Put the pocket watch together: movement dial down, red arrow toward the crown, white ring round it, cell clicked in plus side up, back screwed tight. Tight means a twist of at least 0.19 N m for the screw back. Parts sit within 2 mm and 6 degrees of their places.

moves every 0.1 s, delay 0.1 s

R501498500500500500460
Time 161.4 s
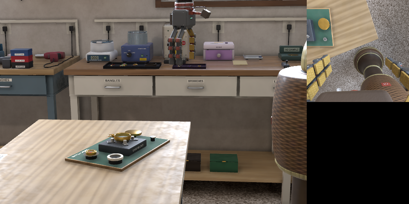C513 R528563668501600501545499589132e607424660

R498500496500498500460
R491503490500495500460
R482508481500492500500
R474512473500490500500
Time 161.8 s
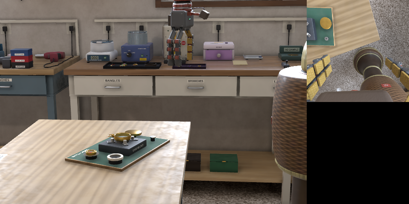C513 R524565664501600501539499592131e602426659

R468515466500488501460
R465517462499488501460
R463517461499488501460
R463517461499487501460
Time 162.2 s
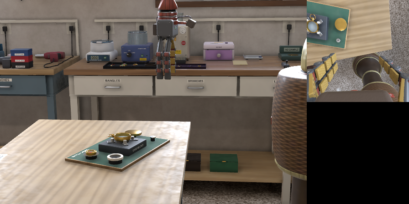C513 R512571652502600501526499597103e592431655

R462517461499487501460
R463517460499488501460
R462516460499488501464
R462516460499487502500
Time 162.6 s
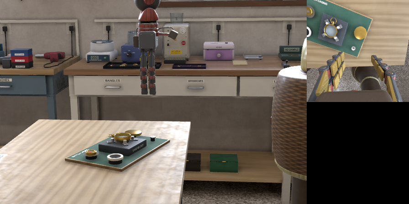C513 R494580634502600501507499600062e575444646

R462517461499487502500
R463517461500488501500
R462517460500488501500
R462517460499488501500
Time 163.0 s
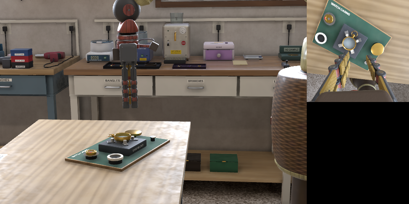C513 R480586620502600502491499600044e566454639

R462517460499487501500
R462516461499487502500
R465520463499487502500
R468525467499488501500
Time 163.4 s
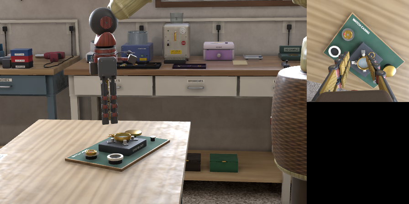C513 R464594604501600501474499597044e554471630

R476529474499488501500
R484528484499488502500
R492521492499488502500
R497511497499489501500
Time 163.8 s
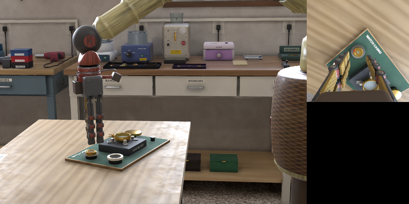C513 R455606594501600501458499591044e547490624

R500504499500492501500
R501501500500495501500
hold
R502500501
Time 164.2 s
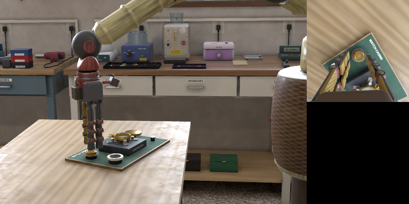C513 R454609593500600501449499586044e546494623

hold
hold
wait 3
R502497501
R503496501
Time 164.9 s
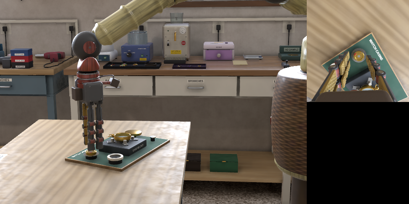C513 R454609593500600501449499586044e546494623

hold
R503496501
hold
hold
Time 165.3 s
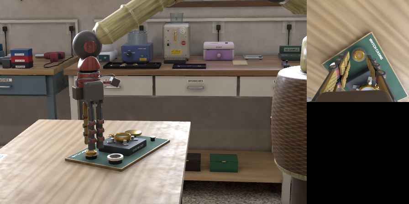C513 R455609594500600501449499586044e546493623

hold
R500502501
R499506502
R499509502
R500508501
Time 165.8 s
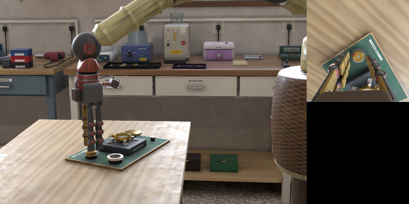C513 R454611594500600501449499586044e545496623

R501505501
R502502501
R502501501
hold
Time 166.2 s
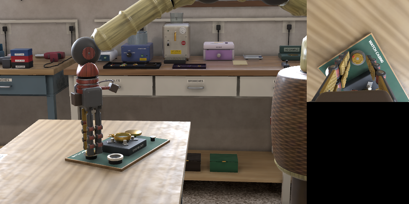C513 R454613594500600501449499586044e545497623

hold
hold
R502498500500500500483
hold
hold
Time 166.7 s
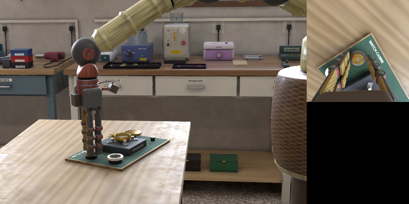C513 R453614594500600501449499586044e545498623

hold
hold
hold
hold
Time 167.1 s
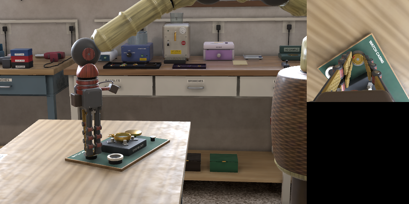C513 R453614594500600501449499586031e545498623

hold
R502497501500500500495
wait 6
R502490501500503501500
R503482501500509501500
R503473501499521500500
R506471503499532499500
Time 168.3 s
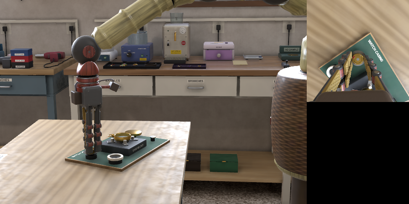C513 R453611594500600501453499588031e545495623

R512473510500539499500
R520478516500540500500
R527486522500540500500
R530492524500540499500
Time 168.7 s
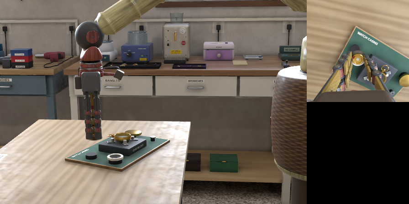C513 R457602597500600501501499600031e549484626

R530497525500540499500
R527499523500539499500
R524499519500539499500
R521499516500540499500
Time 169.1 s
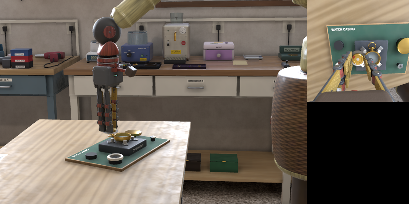C513 R469600607500600500553500585031e554472631

R516498512500540499500
R511498509500539499500
R507498506500536500500
R505498504500532500500
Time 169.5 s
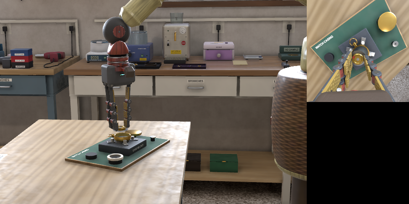C513 R475600612501600500592499539031e557467634

R504498502500522500500
R504498502500512500500
R503498501
R502498501500501500500
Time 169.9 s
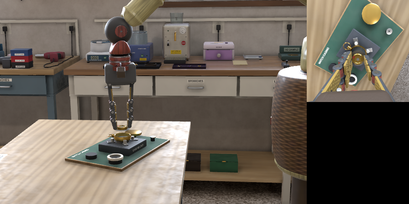C513 R476600613501600499599499513031e558466634

hold
hold
hold
hold
R501502502500501500500
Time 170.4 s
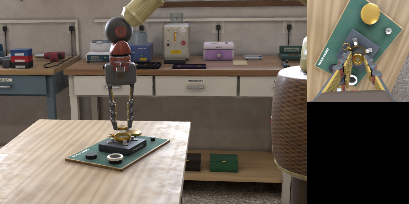C513 R476600613501600500599499512031e558466634

R501507503500502500500
R501510503
R501508502500501501500
R501505502
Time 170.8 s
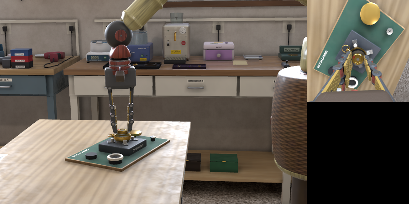C513 R476604614501600500599499510031e557468634

R502503501
R502502501
R501501500
R501500500
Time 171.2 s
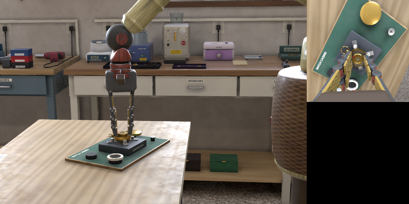C513 R476606614500600500599500510031e556469634

R501499500
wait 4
R501499500
hold
hold
R501499500500500500510
R501499501500500500506
hold
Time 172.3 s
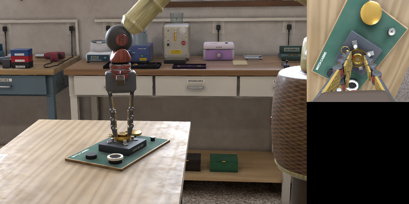C513 R476606614501600500599499510031e556470634

hold
hold
hold
hold
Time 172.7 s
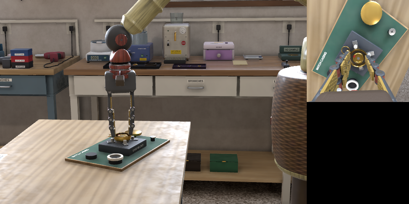C513 R476606614501600500599499510040e556470634

hold
R502496498500500500521
R501490495
R500486484
R498487470
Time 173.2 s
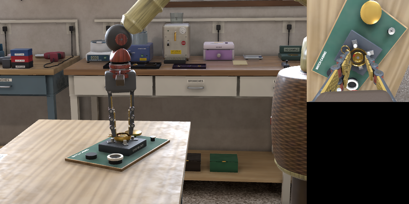C513 R476605612501600500599499510037e557469633

R498493456
R496498448
R496503449
R497509457
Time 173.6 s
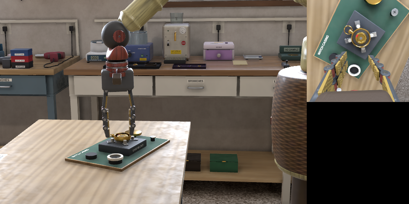C513 R474603594501600500599499510058e556474623

R499513471
R500512484
R501508493
R501504498
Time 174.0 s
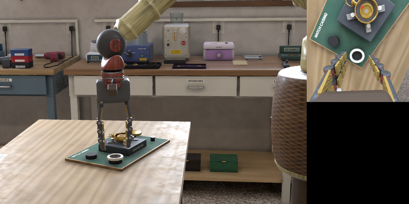C513 R473608584501600501599499510058e555480618

R501500499
hold
hold
hold
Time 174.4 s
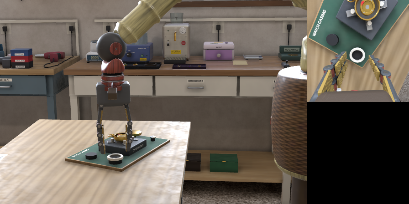C513 R473609583501600500599499510058e554481617

R501502502
R501506503
R501509503
R500508502
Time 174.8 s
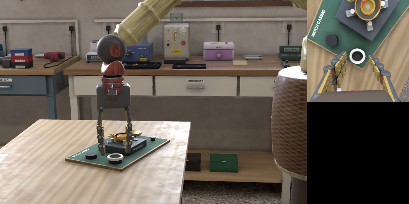C513 R473611583501600500599499510058e554482618

R501505501
R501502501
R502500500
R502499501500500500484
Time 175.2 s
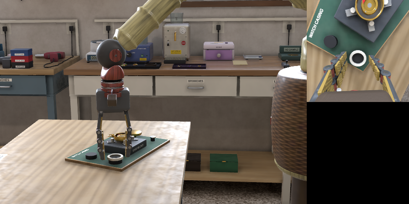C513 R472614584501600500599499510058e553484617

hold
R501498501
hold
hold
hold
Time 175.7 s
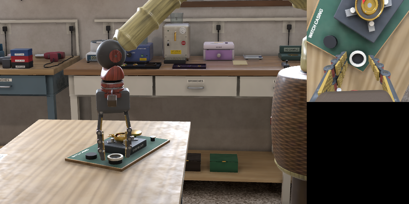C513 R472614584501600500599499510055e553484617

hold
R502498500500500500495
hold
hold
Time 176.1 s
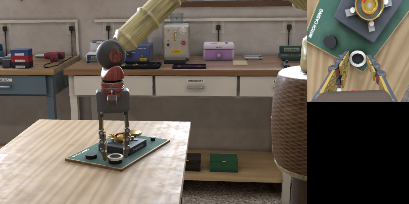C513 R472614584501600500599499510045e553484617

R501488501
R502477503
R502466512
R505466525
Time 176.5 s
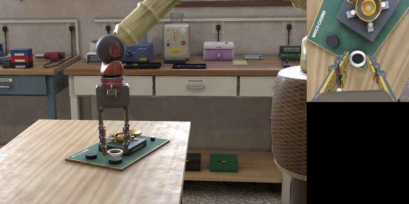C513 R472609584501600500599499510045e554482618

R506476541
R507489552
R507498553
R506499546500500500500
